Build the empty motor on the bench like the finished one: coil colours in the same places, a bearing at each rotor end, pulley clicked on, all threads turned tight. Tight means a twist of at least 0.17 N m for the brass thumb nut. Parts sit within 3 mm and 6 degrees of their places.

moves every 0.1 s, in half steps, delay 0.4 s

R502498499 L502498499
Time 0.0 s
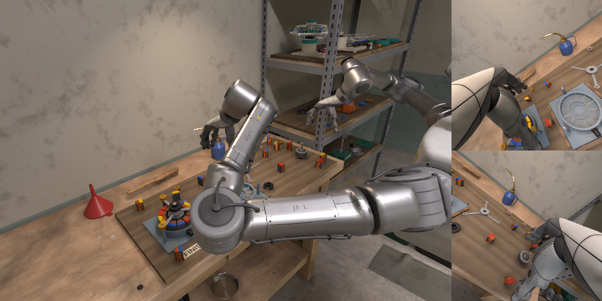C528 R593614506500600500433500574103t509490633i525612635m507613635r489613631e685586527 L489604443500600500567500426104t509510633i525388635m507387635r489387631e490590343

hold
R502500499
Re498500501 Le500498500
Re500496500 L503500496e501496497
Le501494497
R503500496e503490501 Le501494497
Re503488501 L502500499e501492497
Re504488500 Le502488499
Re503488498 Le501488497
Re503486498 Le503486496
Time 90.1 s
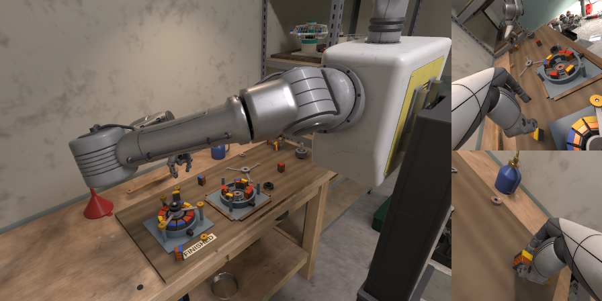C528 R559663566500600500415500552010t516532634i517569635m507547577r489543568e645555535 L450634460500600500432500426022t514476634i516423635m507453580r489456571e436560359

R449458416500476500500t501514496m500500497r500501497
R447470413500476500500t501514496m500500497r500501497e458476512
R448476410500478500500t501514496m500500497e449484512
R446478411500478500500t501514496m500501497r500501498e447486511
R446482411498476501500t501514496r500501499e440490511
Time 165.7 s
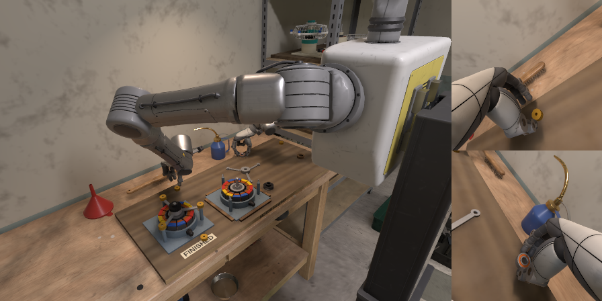C528 R511668552500600500405500530029t515527634i525571635m507573635r489543571e617588527 L437660484500600500567500426039t514477634i525422635m507422635r489457572e440552397

Rt503529490i498486495m500489495r500500497
R502492495t503527491i498487496r500500497
R500478484t502526492i498486496m499488496r500500497
R498462467t502525492r500500497
R495454441t502525491r500500497
R494452419t502527490i498485495m500487494r500501497
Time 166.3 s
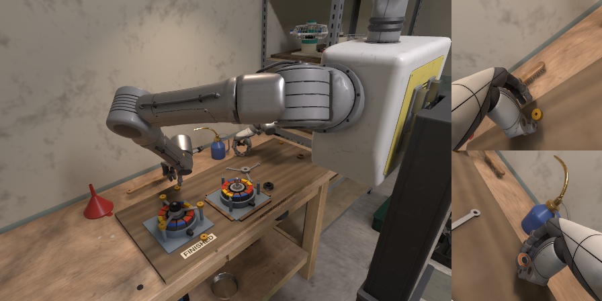C528 R511668552500600500405500530023t515531634i525570635m507570635r489544569e617588527 L437660484500600500567500426039t514477634i525422635m507422635r489457572e440552397

R493456408t503531488i498483494m500486493r500501497e500506496
R491460405500502500500t503534486i497481493m500484492r500501497e494508494
R491462405t504535485m500483492e488514491
R489464406t504535485i496481493m500483493r500501498
R491466405t504535485
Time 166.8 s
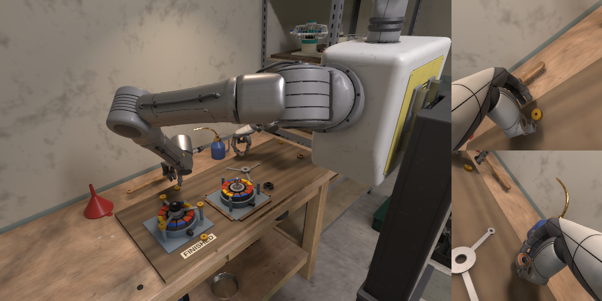C528 R510658539500600500405499531022t515531634i526569635m506570635r489544564e621588527 L437659484500600500567500426039t514477634i525422635m507422635r489457572e440552397

R491468405t503535486r500502499
R491470405t503535485
R490470403t504535485
R491472402t504535485e455522481
R491474402499502498500t504535485e450520480
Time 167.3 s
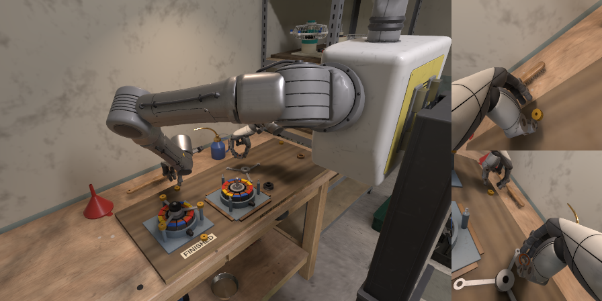C528 R507649514499600501405499532022t515531634i526569635m507570635r489546561e619593524 L437660484500600500567500426039t514477634i525422635m507422635r489457572e440552397

R492476404t504535485e447524475
R491480402t503535485e446526468
R491486405t503535485e444528465
R492490411500500500500t503535485e447526463
R493500430t503535485
